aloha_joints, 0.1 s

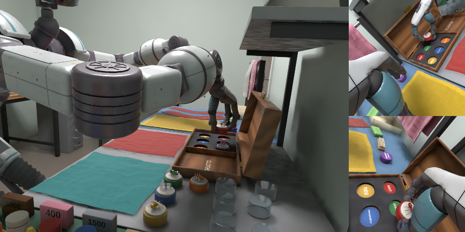R joints 115 31 -77 101 63 -68 34, 794 45 871, -1 0 -100, 80 59 -1, 42, tips 21 26 153, 30 89 154, 6 89 154. L joints 102 77 -52 112 95 -69 -6, 678 376 967, 0 0 -100, -77 64 0, 119, tips 22 14 152, 30 -130 154, 6 -130 154. Torso joints 292. Camera 648 -844 1096, -3 98 -22, 100 5 6
[1.785, 1.342, -0.903, 1.959, 1.653, -1.213, -0.110, 1.00, 0.022, 0.014, 0.152, 0.030, -0.130, 0.154, 0.006, -0.130, 0.154, 2.011, 0.550, -1.344, 1.761, 1.103, -1.181, 0.591, 0.36, 0.021, 0.026, 0.153, 0.030, 0.089, 0.154, 0.006, 0.089, 0.154, 0.292]

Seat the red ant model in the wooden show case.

[1.784, 1.343, -0.903, 1.959, 1.654, -1.210, -0.111, 1.00, 0.022, 0.014, 0.152, 0.030, -0.130, 0.154, 0.006, -0.130, 0.154, 2.014, 0.465, -1.350, 1.697, 1.063, -1.187, 0.617, 0.23, 0.022, 0.038, 0.151, 0.030, 0.081, 0.153, 0.006, 0.085, 0.154, 0.292]
